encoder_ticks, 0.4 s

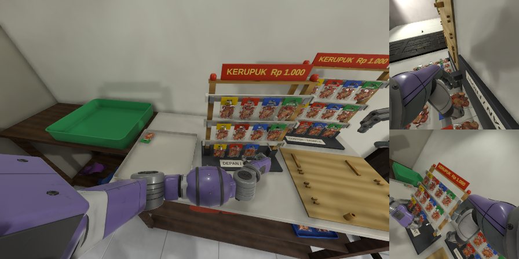R joints 94 54 -41 77 111 -67 -46, 616 -242 1043, 23 36 -91, 48 77 42, 30, tips 15 24 124, 21 69 125, 3 69 125, -12 70 121. L joints 65 15 -65 88 -29 -52 -1, 625 -5 794, 81 43 -39, -48 88 -2, 56, tips 15 -11 125, 24 -82 126, 7 -82 125, -10 -41 61. Torso joints 383. Base. Head 29 40. Camera 175 42 1271, 67 37 -64, 49 -87 0
3117,2659,1581,2928,3310,1290,1524,30,15,24,124,21,69,125,3,69,125,-12,70,121,2788,2216,1306,3045,1716,1460,2038,56,15,-11,125,24,-82,126,7,-82,125,-10,-41,61,383,0,0,2048,2381,2504

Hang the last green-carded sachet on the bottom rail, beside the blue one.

3116,2659,1581,2928,3310,1290,1524,30,15,24,124,21,70,126,3,70,125,-13,70,122,2644,2248,1336,3205,1532,1306,2196,57,15,-11,125,24,-82,126,6,-82,125,-10,-40,65,383,0,0,2048,2382,2504
